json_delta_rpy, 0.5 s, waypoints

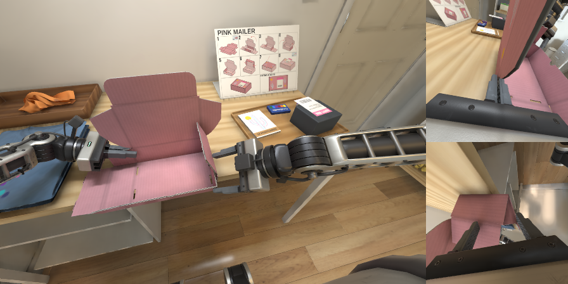R 347 -83 872, 38 72 -59, -91 18 -37, 80. L 486 152 851, 0 -94 -35, -100 0 0, 2. Base. Head -13 46. Camera 119 -18 1228, 68 -15 -72, -22 -98 0

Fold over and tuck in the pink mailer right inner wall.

{"right": {"position": {"x": 22.0, "y": 31.4, "z": 4.5}, "rotation": {"roll": -23.5, "pitch": 0.9, "yaw": 7.8}, "grip": 0.70}, "left": {"position": {"x": -0.2, "y": -0.7, "z": -0.2}, "rotation": {"roll": -0.2, "pitch": -0.2, "yaw": 0.0}, "grip": 0.00}}
